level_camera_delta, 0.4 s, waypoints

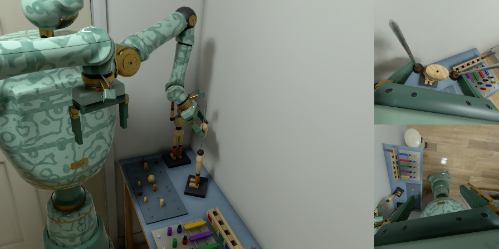R -176 435 671, 0 100 0, -74 1 -67, 110. L 127 735 1205, 65 75 -13, -19 -2 -98, 103. Base. Camera 1080, 4 51 86, 100 -7 0

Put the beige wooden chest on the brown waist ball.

R500500500 L501512500500500500491 B500500500
